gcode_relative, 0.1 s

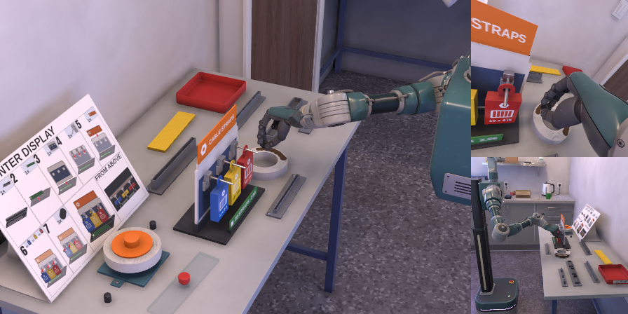R 554 -216 909, 41 11 -91, 83 -45 32, 7, tips 15 35 124, 24 55 125, 6 59 125, -10 43 56, -22 42 51. Base. Camera -11 1247 1893, 34 -76 -55, -91 -41 0

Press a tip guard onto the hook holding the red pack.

G91 G1 X-4.9 Y1.5 Z2.0 A2.3 B-2.3 C-2.4 S0.0
